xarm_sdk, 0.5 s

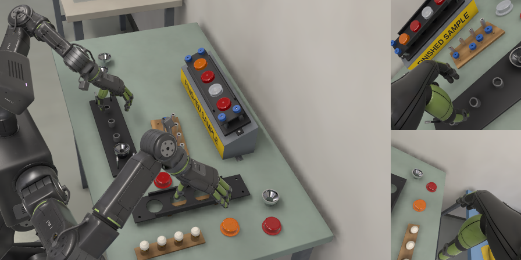R 371 -456 252, 0 0 -100, 87 -50 0, 96, tips 15 -12 123, 21 106 124, 4 106 125, -13 107 122, -28 104 102. L 387 117 91, 0 -1 -100, -93 37 0, 64, tips 15 -7 124, 24 -86 125, 6 -86 125, -10 -41 64, -22 -39 59. Base. Camera -95 -1113 1261, 40 60 -70, 86 -51 5
right.set_servo_cartesian([371.2, -455.9, 252.0, 180.0, 0.0, 60.3])
right.set_gripper_position(850)
right.move_thumb(15.0, -12.0, 123.1)
right.move_index(21.1, 105.6, 124.2)
right.move_middle(4.0, 106.3, 125.3)
right.move_ring(-12.5, 106.7, 121.6)
right.move_little(-28.2, 104.4, 102.2)
left.set_servo_cartesian([386.8, 117.3, 90.5, -179.8, -0.7, -111.6])
left.set_gripper_position(567)
left.move_thumb(14.9, -7.3, 124.3)
left.move_index(24.0, -86.4, 125.2)
left.move_middle(6.5, -86.3, 125.0)
left.move_ring(-9.9, -40.7, 64.0)
left.move_little(-21.7, -38.6, 59.3)
base.move(0.0, 0.0, 0.0)

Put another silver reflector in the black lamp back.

right.set_servo_cartesian([371.2, -455.3, 252.4, 180.0, 0.1, 60.3])
left.set_servo_cartesian([423.9, 236.0, 97.2, -179.9, -0.3, -96.6])
left.set_gripper_position(570)
left.move_thumb(15.0, -6.8, 124.3)
left.move_index(24.0, -86.6, 125.2)
left.move_middle(6.4, -86.9, 125.0)
left.move_ring(-9.9, -40.7, 66.0)
left.move_little(-21.4, -38.6, 59.5)
base.move(0.0, 0.1, 0.0)
